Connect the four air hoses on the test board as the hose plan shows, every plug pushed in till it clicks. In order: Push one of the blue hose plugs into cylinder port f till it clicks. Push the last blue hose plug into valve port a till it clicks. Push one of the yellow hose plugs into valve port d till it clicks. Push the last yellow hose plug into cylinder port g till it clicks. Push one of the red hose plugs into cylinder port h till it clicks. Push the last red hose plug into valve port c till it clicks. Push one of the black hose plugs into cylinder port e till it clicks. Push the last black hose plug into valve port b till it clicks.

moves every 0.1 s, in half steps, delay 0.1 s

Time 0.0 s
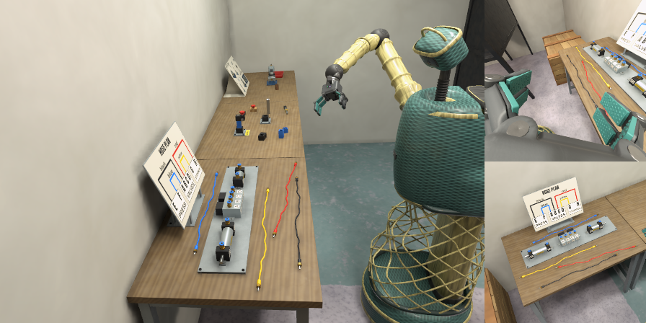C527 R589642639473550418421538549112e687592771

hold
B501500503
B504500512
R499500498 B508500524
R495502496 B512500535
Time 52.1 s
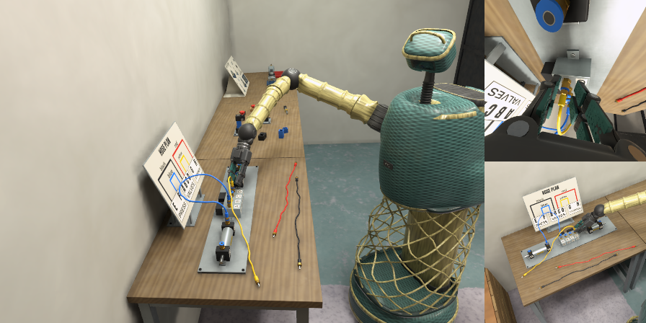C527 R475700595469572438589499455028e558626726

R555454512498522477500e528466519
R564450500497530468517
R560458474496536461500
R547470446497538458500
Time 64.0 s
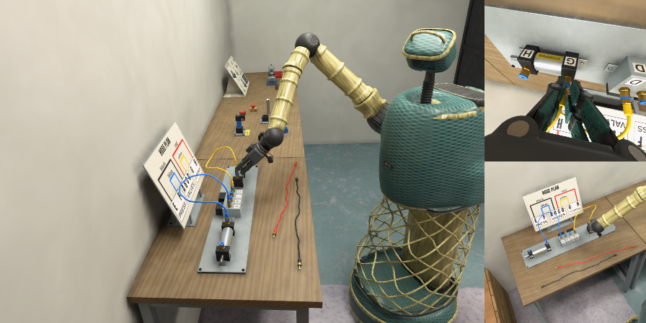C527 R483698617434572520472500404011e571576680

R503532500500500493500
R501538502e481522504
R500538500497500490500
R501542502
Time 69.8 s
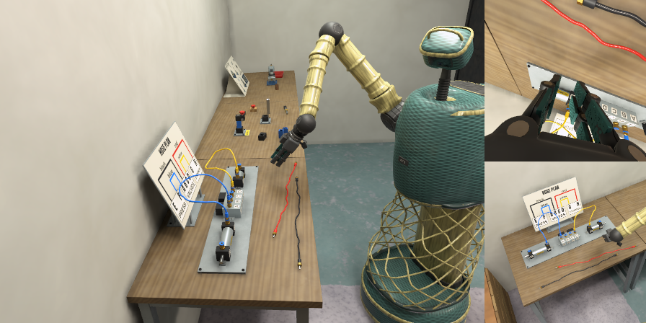C527 R526693624447583519490516402027e601568694

R531510537523466456500e491524546
R531510537524466458500e486528539
R531510539524466458523e482528530
R532512538526466457500e480526520
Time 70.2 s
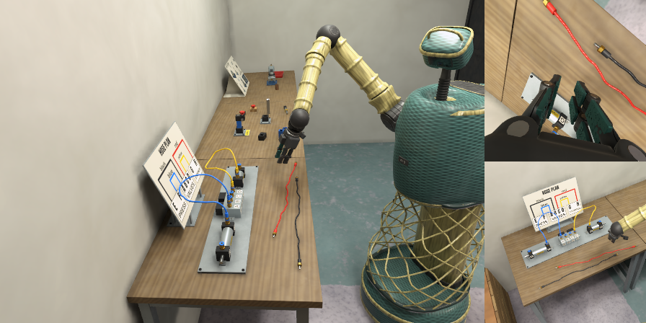C527 R533695632470593523522530407027e600573704

R531510537526466457500e478524511
R532510538526466457500
R531510539524466455500
R531508539524466455500
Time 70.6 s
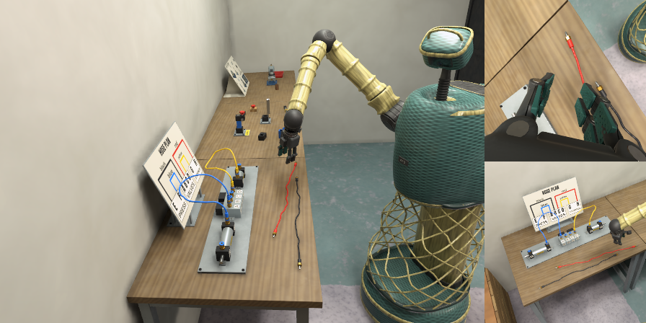C527 R540698641492594534555533423050e596578708

R530510538524466458500e473520487
R527512537525466460500e470522482
R524518537526466457500e467522475
R520524535524466458500
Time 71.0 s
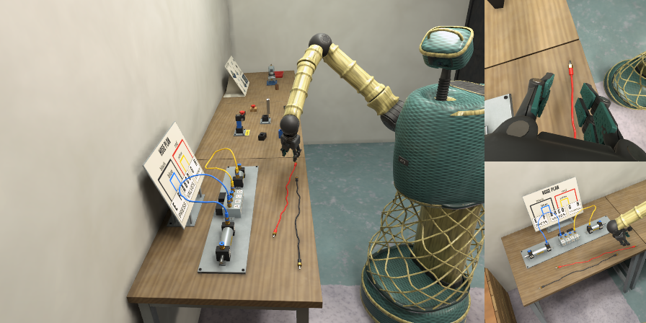C527 R546700649510586550581522446050e591582706

R516530533522470462500
R512530531519476472500
R509530530513482481500
R508524521506490488500e484518499
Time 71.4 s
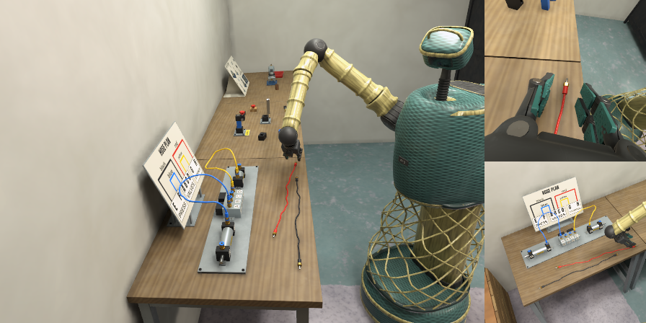C527 R550706656519573566594504467050e584587699

R505516514e490514507
R502508506502500499500
hold
hold
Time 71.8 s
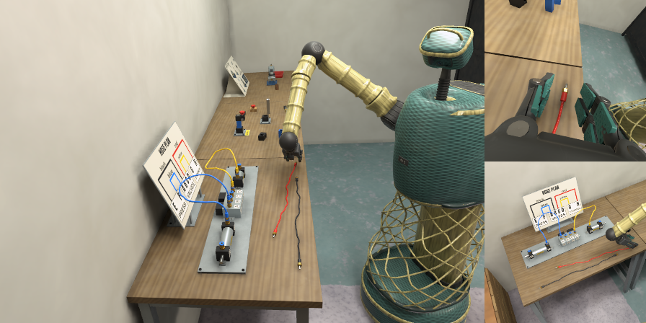C527 R551710660520569569596500472050e582589699

hold
R502504503500500500488
R506512508
R510522510
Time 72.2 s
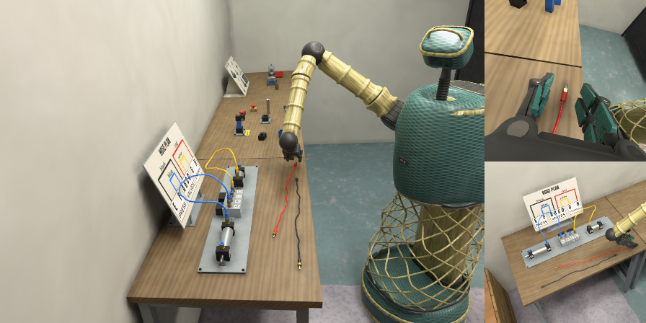C527 R551710660520569569596500472039e582590699

R511528515498500501500
R509526513
R507522510e494514509
R504516505e494512505
